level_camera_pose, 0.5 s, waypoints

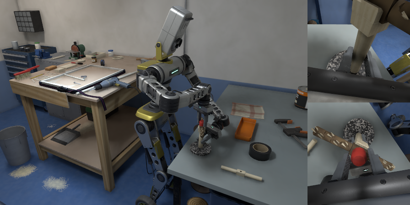R 258 656 1126, 0 100 0, -53 0 85, 39. L 256 775 1125, -79 33 -53, -56 0 83, 26. Base. Camera 845, -1 42 91, 100 3 0
R565664532500600500447500585039 L564694531421533447444500583026 B500500500

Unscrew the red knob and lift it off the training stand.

R565664532500600500542501591042 L564694531422533447444500583000
